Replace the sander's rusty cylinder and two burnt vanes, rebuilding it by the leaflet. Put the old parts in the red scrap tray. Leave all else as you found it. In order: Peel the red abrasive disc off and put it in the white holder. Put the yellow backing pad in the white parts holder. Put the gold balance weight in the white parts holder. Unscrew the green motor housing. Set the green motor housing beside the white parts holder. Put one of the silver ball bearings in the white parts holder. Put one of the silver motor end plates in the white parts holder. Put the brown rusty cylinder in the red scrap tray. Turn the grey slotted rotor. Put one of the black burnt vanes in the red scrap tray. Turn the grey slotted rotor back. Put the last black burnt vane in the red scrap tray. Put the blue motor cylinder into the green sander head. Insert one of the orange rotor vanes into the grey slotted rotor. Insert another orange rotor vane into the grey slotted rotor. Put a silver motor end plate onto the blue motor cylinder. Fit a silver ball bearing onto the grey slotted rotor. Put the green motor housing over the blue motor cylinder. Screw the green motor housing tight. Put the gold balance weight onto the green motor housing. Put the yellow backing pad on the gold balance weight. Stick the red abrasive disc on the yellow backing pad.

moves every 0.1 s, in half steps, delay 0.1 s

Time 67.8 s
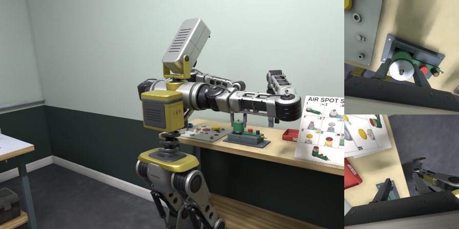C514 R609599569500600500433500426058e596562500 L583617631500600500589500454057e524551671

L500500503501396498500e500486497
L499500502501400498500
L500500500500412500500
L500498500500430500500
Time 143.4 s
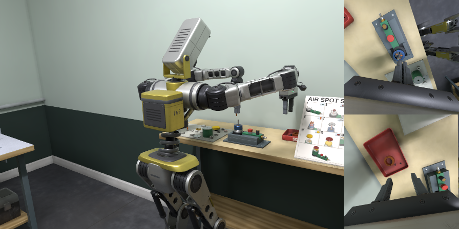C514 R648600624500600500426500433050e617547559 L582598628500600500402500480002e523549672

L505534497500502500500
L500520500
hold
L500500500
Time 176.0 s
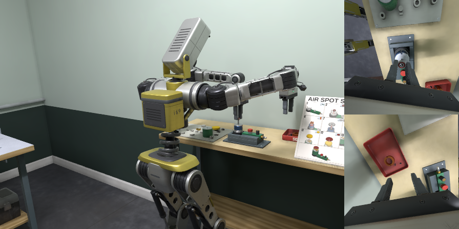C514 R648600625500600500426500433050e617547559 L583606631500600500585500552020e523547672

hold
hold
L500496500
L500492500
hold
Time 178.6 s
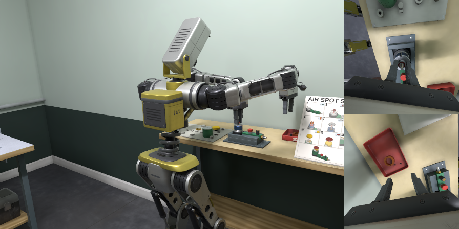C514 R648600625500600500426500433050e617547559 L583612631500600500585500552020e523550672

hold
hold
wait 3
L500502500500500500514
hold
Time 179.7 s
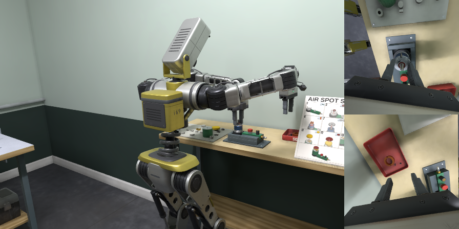C514 R648600625500600500426500433050e617547559 L583613631500600500585500552034e524551672

L499452502
L495430503
L475444515500504500500e475462521
L443488536502510501500e454480550
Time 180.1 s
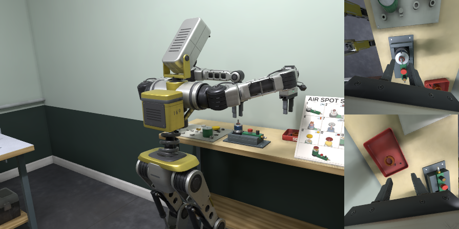C514 R648600625500600500426500433050e617547559 L581601631500600500586500552034e522546672

L420524554502514501500
L412540558499514502500
L411542556499514502538
L411542556500514500500
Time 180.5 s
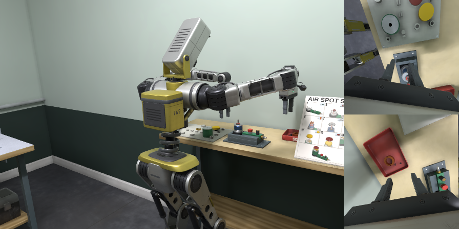C514 R648600625500600500426500433050e617547559 L564606643500600500590500543037e510545686

L419544553500514500500
L428540547500512503500
L445536536500508503500e445510527
L469532519500504500500
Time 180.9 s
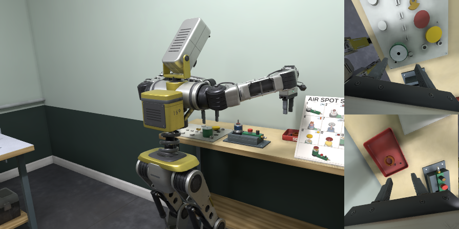C514 R648600625500600500426500433050e617547559 L547615654500600500594500534072e492551697

L487522507500502500500
L496510502
hold
hold
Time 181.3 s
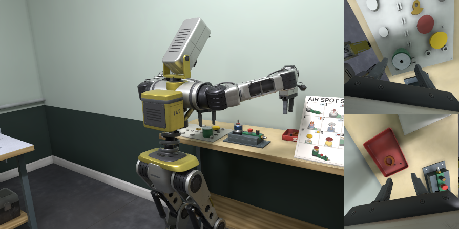C514 R648600625500600500426500433050e617547559 L544619655500600500595500533072e488552699

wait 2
L502514501
L502530501
L500538500
L501538498
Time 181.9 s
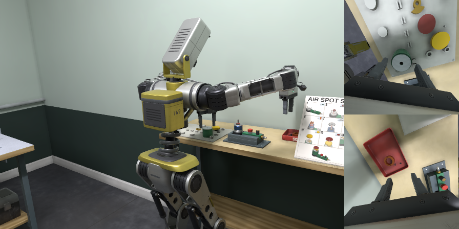C514 R648600625500600500426500433050e617547559 L544623655500600500595500533072e488554699

L502534501
L502528501
L500516500
hold
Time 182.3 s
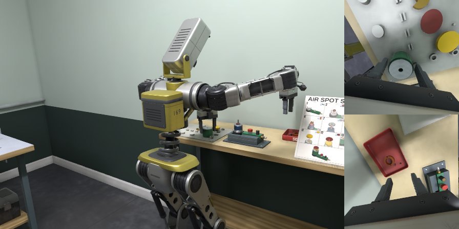C514 R648600625500600500426500433050e617547559 L544630655500600500594500533072e489558699

L500500500
L500500500500500500476
hold
hold
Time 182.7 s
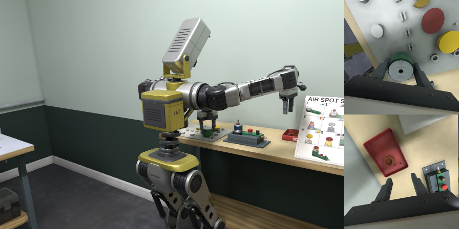C514 R648600625500600500426500433050e617547559 L544631655500600500594500533056e489559699

hold
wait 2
L500482500
L500462500
L500440500
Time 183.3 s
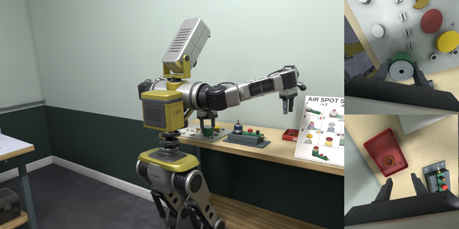C514 R648600625500600500426500433050e617547559 L544628655500600500594500533056e489558699

L504426498
L516424490500498500500e509454492
L532430480502496501500
L557442464502492501500
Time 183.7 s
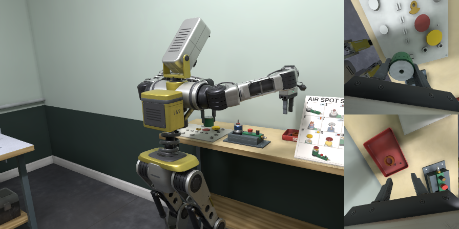C514 R648600625500600500426500433050e617547559 L547612654500600500594500534056e489550699

L580452449500486500500
L589456444500484500500
L589456444500486500500
L588454445500486497500
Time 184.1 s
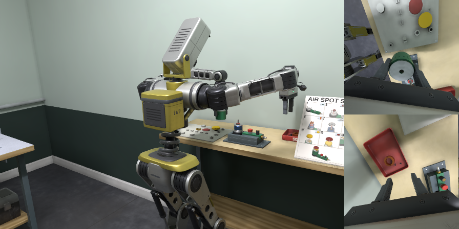C514 R648600625500600500426500433050e617547559 L564601643499600500590501543056e505544689

L584460447500486497500e565478426
L569484456501488498500
L551510469501492498500
L527538486
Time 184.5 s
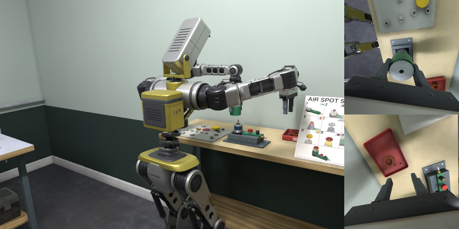C514 R648600624500600500426500433050e617546559 L581595632499600501586500551056e520541673

L508556496
L502552501498500499500
L499538502
L499520502
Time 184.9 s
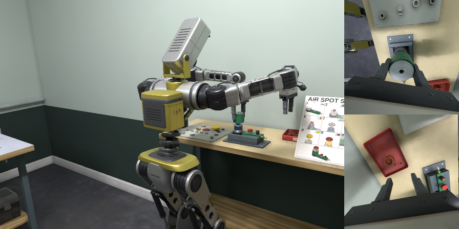C514 R648600625500600500426500433050e617547559 L583606631500600500585500552056e523546671

hold
L500500500
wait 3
L498502499
L498504499
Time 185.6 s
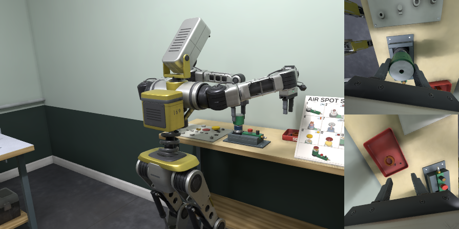C514 R648600625500600500426500433050e617547559 L583608631500600500585500552056e523548671

L498508499
L500510500
L500510500
L500510500
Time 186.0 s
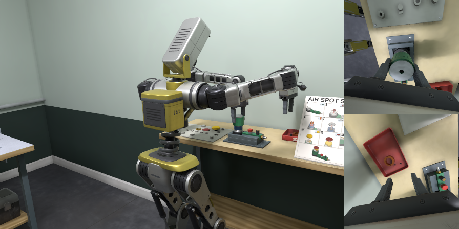C514 R648600625500600500426500433050e617547559 L583609631500600500585500552056e523549672

L500510500
L500510500
L500510500
L500510500
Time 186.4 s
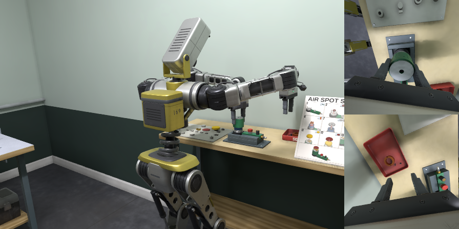C514 R648600625500600500426500433050e617547559 L583612631500600500585500552056e524550672

L500510500
L500510500
L500510500
L500510500
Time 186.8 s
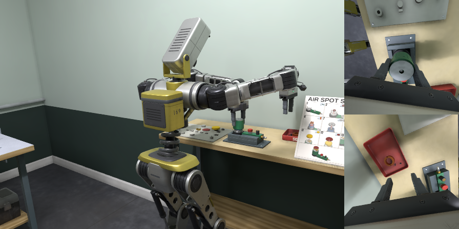C514 R648600625500600500426500433050e617547559 L583614631500600500585500552056e524551672

L500510500e501500498
L500508500e503496497
L500508500
L500508500
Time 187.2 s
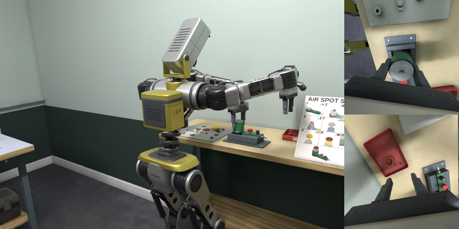C514 R648600625500600500426500433050e617547559 L583616631500600500585500552056e524551671

hold
hold
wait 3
L500500500500530500500
L500500500500564500500
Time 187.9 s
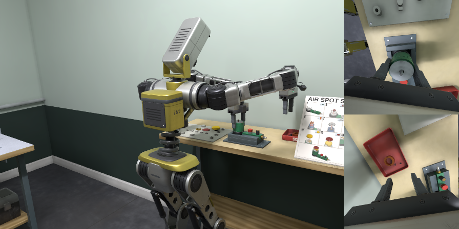C514 R648600625500600500426500433050e617546559 L583617631500600500585500552056e524552672

L500500500500588500500
L500500500500604500500e499504502
L500500500500610500500
L500500500500612500500
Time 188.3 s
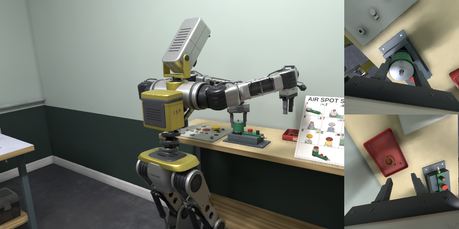C514 R648600625500600500426500433050e617547559 L583617631500600500600500491056e524553672

L500500500500612500500e499504502
L500500500500612500500
L500500500500612500500
L500500500500612500500e500504500
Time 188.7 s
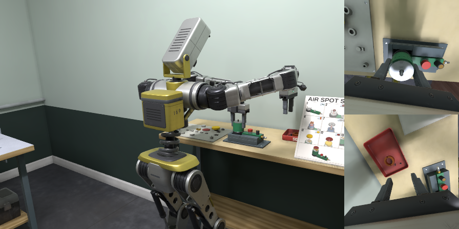C514 R648600625500600500426500433050e617546559 L583617631500600500559500419056e524555672

L500500500500612500500
L500500500500612500500
L500500500500612500500e500502500
L500500500500612500500
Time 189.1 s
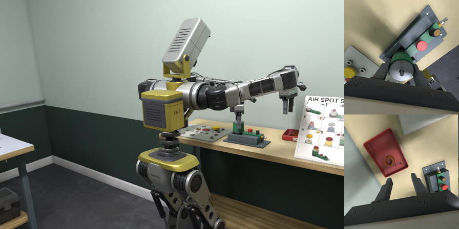C514 R648600625500600500426500433050e617547559 L583617631500600500477500403056e524557672

L500500500500612500500
L500500500500612500500e500504500
L500500500500612500500
L500500500500612500500e500502500
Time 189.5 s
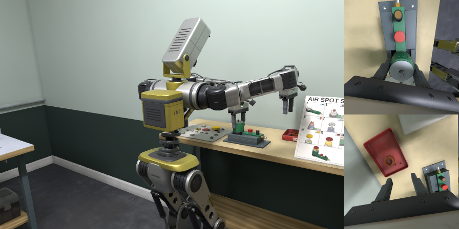C514 R648600625500600500426500433050e617546559 L583617631500600500411500454056e524557672

L500500500500612500500
L500500500500612500500
L500500500500612500500e500500500
L500500500500612500500
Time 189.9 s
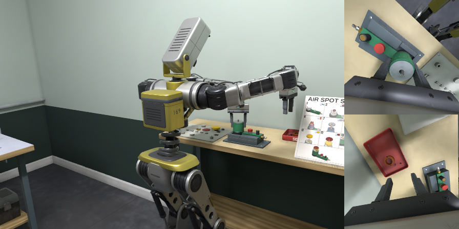C514 R648600625500600500426500433050e617546559 L583617631500600500407500538056e524558672

L500500500500612500500
L500500500500612500500e500500500
L500500500500612500500
L500500500500608500500
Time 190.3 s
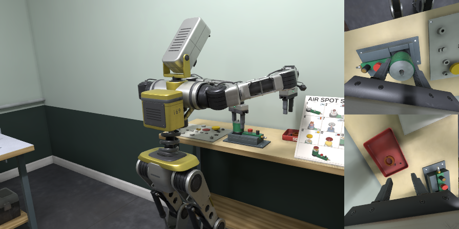C514 R648600625500600500426500433050e617546559 L583617631500600500468500595056e524558672

L500500500500594500500
Re498500499 L500500500500576500510e501496498
L500500500500544500500
hold
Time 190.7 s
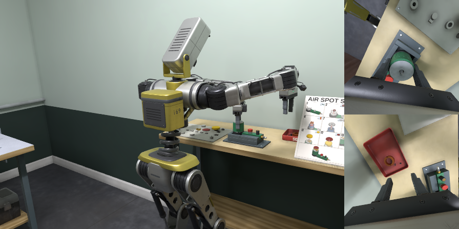C514 R648600624500600500426500433050e617546559 L583618631500600500538500592065e524559672

L500500500500502500500
L500500500500494500500
L500500500500468500500
L500500500500438500500
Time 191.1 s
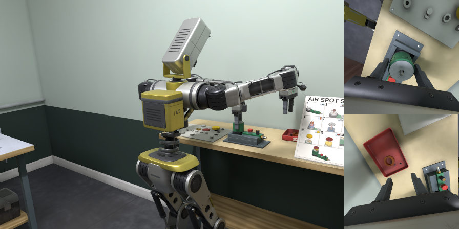C514 R648600625500600500426500433050e617546559 L583618631500600500543500590066e524559672

L500500500500410500500
L500500500500392500500e501496498
L500500500500386500500
L500500500500386500500
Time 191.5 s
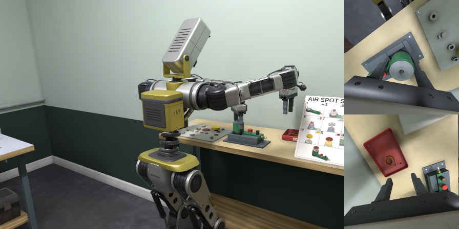C514 R648600625500600500426500433050e617546559 L583618631500600500480500598066e524559672

L500502500500386500500e501496498
L500500500500386500500
L500500500500386500500
L500500500500386500500e501496498
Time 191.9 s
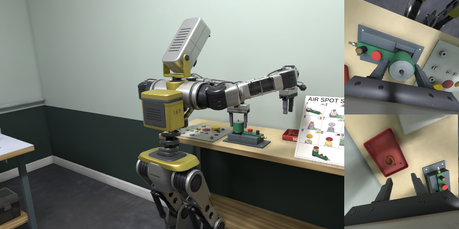C514 R648600625500600500426500433050e617546559 L583618631500600500412500547066e524558672

L500500500500386500500
L500500500500386500500e501494498
L500500500500384500500
L500500500500384500500
